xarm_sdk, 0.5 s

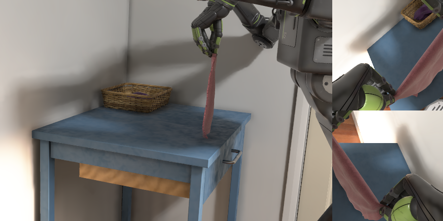R 300 -329 1077, -20 -7 -98, 91 35 -22, 0, tips 16 36 123, 21 49 125, 3 46 125, -12 47 122, -27 49 109. L 297 -99 1079, -19 6 -98, -93 31 20, 0, tips 14 -40 125, 22 -51 126, 3 -49 127, -12 -47 121, -27 -49 110. Base. Camera 380 1220 1174, 3 -98 -21, -100 -4 6
right.set_servo_cartesian([300.0, -328.8, 1077.0, -167.5, -0.1, 110.8])
right.set_gripper_position(0)
right.move_thumb(16.4, 35.7, 123.3)
right.move_index(21.4, 49.4, 125.4)
right.move_middle(3.2, 46.2, 124.9)
right.move_ring(-12.4, 46.7, 121.9)
right.move_little(-27.5, 49.0, 109.4)
left.set_servo_cartesian([297.2, -99.4, 1078.5, 168.7, 0.0, -108.5])
left.set_gripper_position(0)
left.move_thumb(13.9, -39.6, 125.1)
left.move_index(22.3, -51.1, 125.9)
left.move_middle(2.8, -49.2, 126.7)
left.move_ring(-12.3, -46.8, 121.2)
left.move_little(-27.2, -49.0, 109.6)
base.move(0.0, 0.0, 0.0)

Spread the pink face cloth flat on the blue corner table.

right.set_servo_cartesian([364.7, -326.2, 1005.8, -170.1, -0.1, 110.9])
right.move_thumb(21.3, 75.4, 100.4)
right.move_index(17.8, 22.9, 110.5)
right.move_middle(5.8, 34.4, 117.6)
right.move_little(-27.9, 49.8, 109.4)
left.set_servo_cartesian([361.0, -98.3, 1006.8, 170.2, 0.5, -108.8])
left.move_thumb(21.6, -86.4, 96.3)
left.move_index(17.6, -23.8, 111.1)
left.move_middle(5.8, -34.1, 117.9)
left.move_ring(-12.3, -47.2, 121.2)
left.move_little(-27.1, -49.0, 109.6)
base.move(-0.1, -0.1, 0.0)
